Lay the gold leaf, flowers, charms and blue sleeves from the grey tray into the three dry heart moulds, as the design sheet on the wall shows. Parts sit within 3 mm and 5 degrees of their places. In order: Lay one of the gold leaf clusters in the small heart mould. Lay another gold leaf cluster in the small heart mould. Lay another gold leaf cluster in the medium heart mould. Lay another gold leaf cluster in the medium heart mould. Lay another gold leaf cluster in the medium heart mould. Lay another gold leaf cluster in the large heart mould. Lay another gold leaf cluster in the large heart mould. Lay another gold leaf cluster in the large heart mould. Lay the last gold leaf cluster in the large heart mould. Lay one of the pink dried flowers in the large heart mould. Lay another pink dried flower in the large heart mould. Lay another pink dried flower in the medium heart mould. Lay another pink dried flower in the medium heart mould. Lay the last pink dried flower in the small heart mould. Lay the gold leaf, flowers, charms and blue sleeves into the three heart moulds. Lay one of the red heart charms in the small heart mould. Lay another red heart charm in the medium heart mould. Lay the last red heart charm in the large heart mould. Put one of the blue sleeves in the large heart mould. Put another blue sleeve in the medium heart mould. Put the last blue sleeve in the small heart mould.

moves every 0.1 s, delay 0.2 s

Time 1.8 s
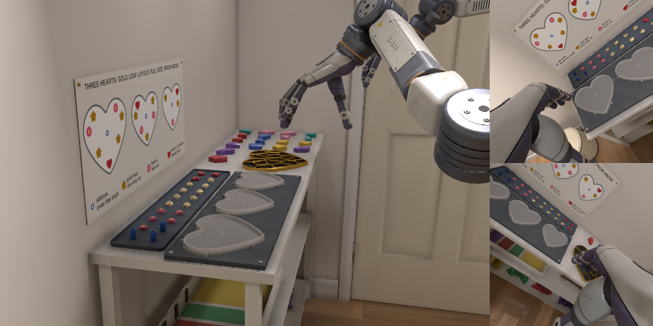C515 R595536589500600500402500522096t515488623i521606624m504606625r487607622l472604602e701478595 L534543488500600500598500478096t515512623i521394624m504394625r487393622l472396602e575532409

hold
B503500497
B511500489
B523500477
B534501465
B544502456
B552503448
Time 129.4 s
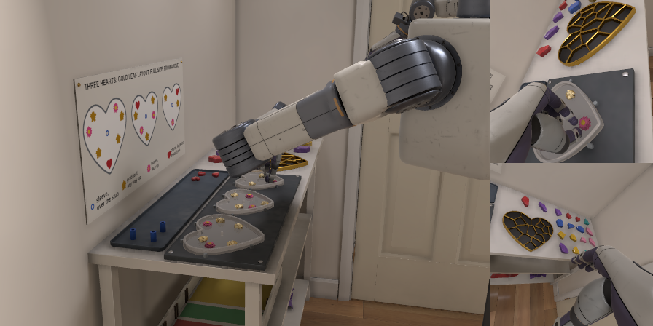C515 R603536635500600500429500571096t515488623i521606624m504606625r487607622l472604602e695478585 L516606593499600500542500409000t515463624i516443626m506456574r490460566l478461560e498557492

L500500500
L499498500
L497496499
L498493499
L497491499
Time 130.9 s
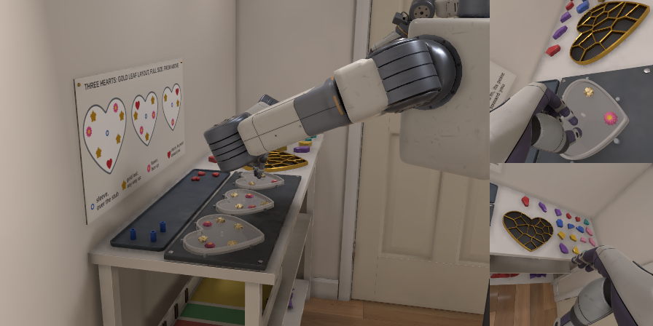C515 R603536636500600500429500571096t515488623i521606624m504606625r487607622l472604602e695478585 L508601591500600500540500408000t515463624i516443626m506456574r490460566l478461560e494554488

L501511500
L501508500
L500506499
L498504499
L495501498
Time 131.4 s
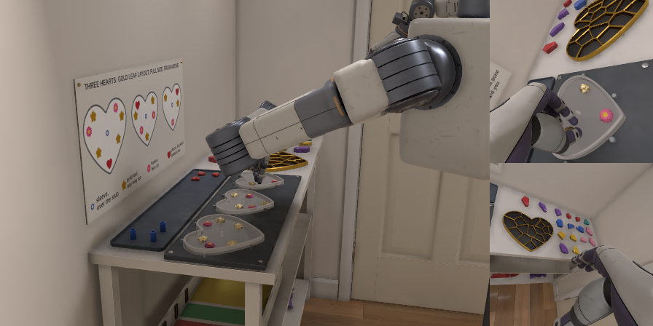C515 R603536636500600500429500571096t515488623i521606624m504606625r487607622l472604602e695478585 L509605591500600500540500408000t515463624i516443626m506456574r490460566l478461560e495556488

L492500497
L491500496
L491500496
L491500496
L492500497
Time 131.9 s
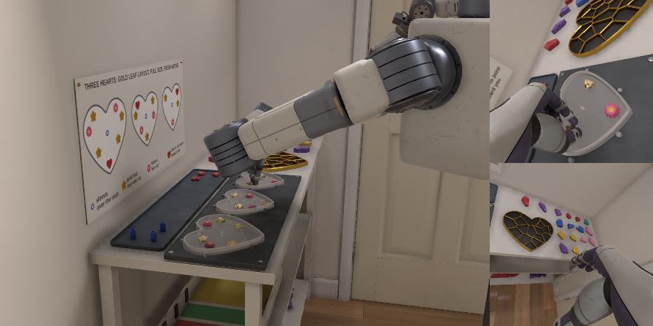C515 R603536635500600500429500571096t515488623i521606624m504606625r487607622l472604602e695478585 L505606590500600500540500408000t515463624i516443626m506456574r490460566l478461560e494556486

L494500498
L496500499
L498500499
hold
L502498500
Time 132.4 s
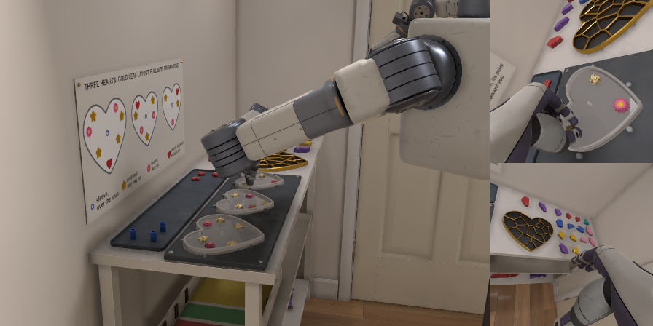C515 R603536635500600500429500571096t515488623i521606624m504606625r487607622l472604602e695478585 L502606588500600500540500408000t515463624i516443626m506456574r490460566l478461560e493556484

L503496501
L502493501
L501492500
L500488496500497500500
L499485491500493500500e494493495
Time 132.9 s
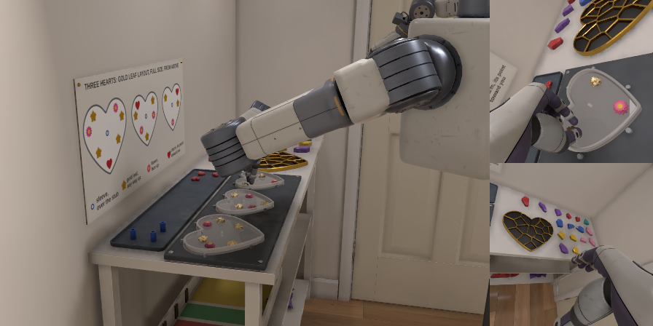C515 R603536636500600500429500571096t515488623i521606624m504606625r487607622l472604602e695478585 L503604589500600500540500408000t515463624i516443626m506456574r490460566l478461560e493555485

L497486479500489500500
L496490468500486500500
L495495458500484500500
L495498453500483500500
L494501451499483500500
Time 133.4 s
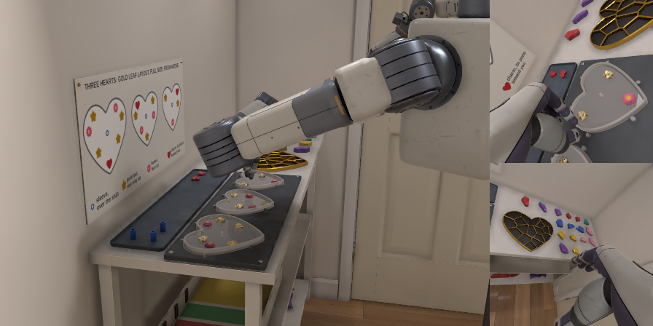C515 R603536636500600500429500571096t515488623i521606624m504606625r487607622l472604602e695478585 L502597578500600501556501417000t515463624i516443626m506456574r490460566l478461560e490553479

L494503453499484500500e494502468
L495505458499484500500
L497507465499484499500
L497508475499487499500
L498508484499491500500
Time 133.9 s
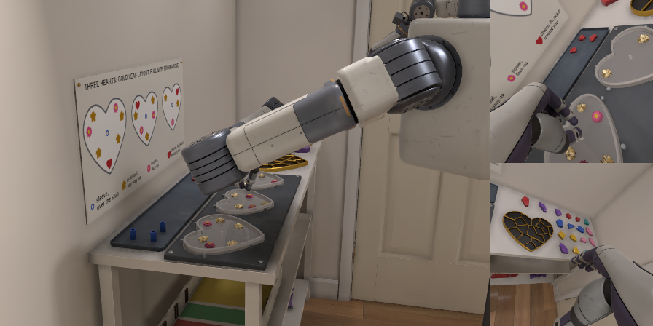C515 R603536635500600500429500570096t515488623i521606624m504606625r487607622l472604602e695478585 L499598554500600501578501438000t515463624i516443626m506456574r490460566l478461560e487556462

L499505492500495500500
L500502498500498500500
L500500500
hold
hold
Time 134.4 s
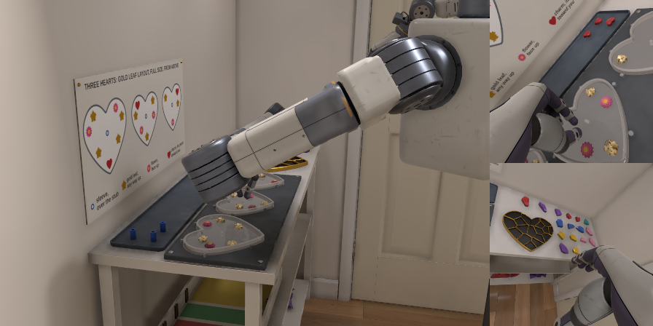C515 R603536635500600500429500571096t515488623i521606624m504606625r487607622l472604602e695478585 L498601548500600501585500447000t515463624i516443626m506456574r490460566l478461560e487558457

L501505500
L501510500
L500511500
L500509500
L500506499
L499503498
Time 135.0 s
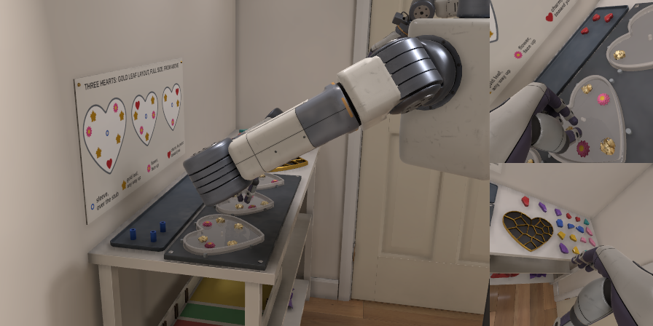C515 R603536635500600500429500571096t515488623i521606624m504606625r487607622l472604602e695478585 L499604548500600500585500447000t515463624i516443626m506456574r490460566l478461560e488559457

L497501496
L496500493
L495500492
L494500492
L495500493
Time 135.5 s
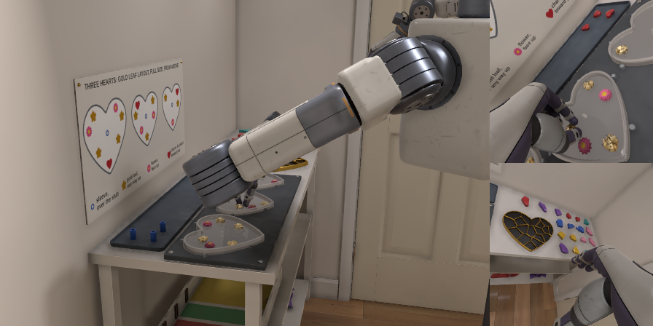C515 R603536636500600500429500571096t515488623i521606624m504606625r487607622l472604602e695478585 L497606546500600500585500447000t515463624i516443626m506456574r490460566l478461560e488560455

L495500492e497494493
L495500492
L495500493
L497501495
L499500497
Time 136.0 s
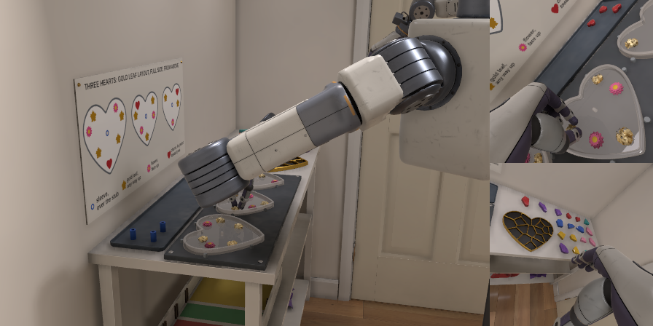C515 R603536635500600500429500571096t515488623i521606624m504606625r487607622l472604602e695478585 L495606542500600500585500447000t515463624i516443626m506456574r490460566l478461560e487557450

hold
L499500500499500500500
L500498501
L501496502
L501493502
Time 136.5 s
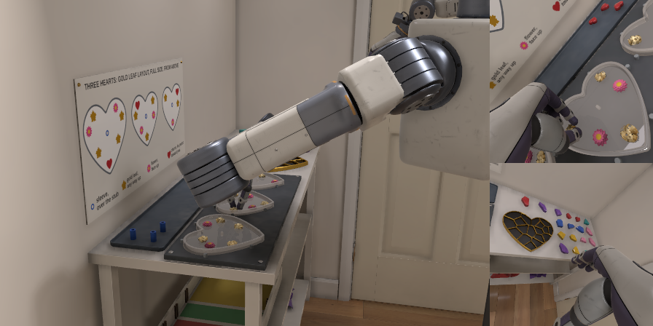C515 R603536635500600500429500571096t515488623i521606624m504606625r487607622l472604602e695478585 L494606541500600500585500447000t515463624i516443626m506456574r490460566l478461560e487557449

L501490500
L499485493500502500500
L497483484500504500500
L494487469500506500500
L492492456500507500500
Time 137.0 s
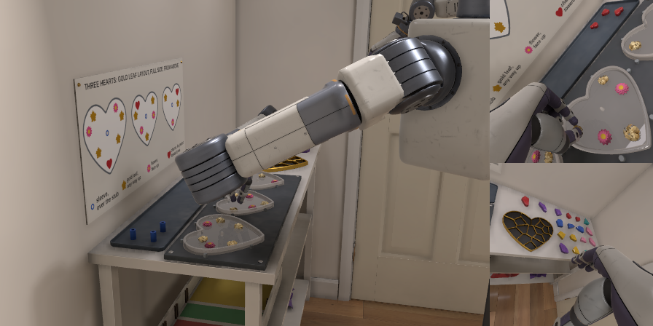C515 R603536636500600500429500571096t515488623i521606624m504606625r487607622l472604602e695478585 L494600540500600500584500446000t515463624i516443626m506456574r490460566l478461560e486555448

L490497447500507500500
L489499444500507500500
L489500444500507500500
L490501445500507500500
L491504450500507499500
